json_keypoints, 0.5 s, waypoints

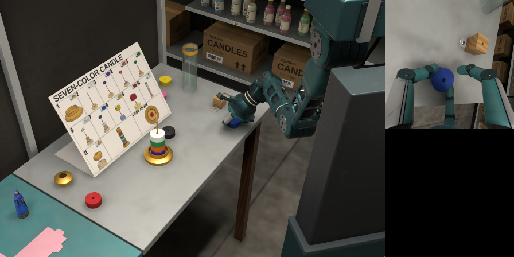R 556 65 30, 57 12 -82, 49 -84 22, 48, tips 0 -34 152, 23 13 150, -31 18 152. Base. Camera -740 526 1114, 74 -18 -64, -22 -98 1
{"arm": {"points": [487.6, 50.9, 127.6, 538.9, 93.2, 22.1, 572.1, 36.3, 37.1], "thumb": [0.0, -33.9, 152.5], "index": [22.7, 13.1, 149.9], "middle": [-31.5, 18.2, 152.3]}, "base": [0.0, 0.0, 0.000]}

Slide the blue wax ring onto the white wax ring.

{"arm": {"points": [487.6, 51.0, 171.5, 543.0, 86.3, 67.8, 568.0, 43.5, 79.1], "thumb": [0.0, -23.4, 149.2], "index": [17.8, 10.1, 148.4], "middle": [-18.0, 10.5, 148.2]}, "base": [-0.1, 0.0, 0.000]}
